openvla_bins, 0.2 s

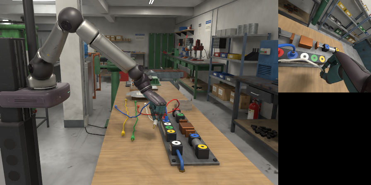R 83 120 1002, -5 98 21, 90 14 -42, 0, tips 15 35 124, 17 55 125, 7 44 67, -10 41 60, -21 40 54. Base. Camera 450, 1 -97 -22

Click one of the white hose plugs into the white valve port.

132 117 133 150 148 121 0 128 128 128 128 128 128 128 128 128 128 128 128 128 128 128 128 128 128
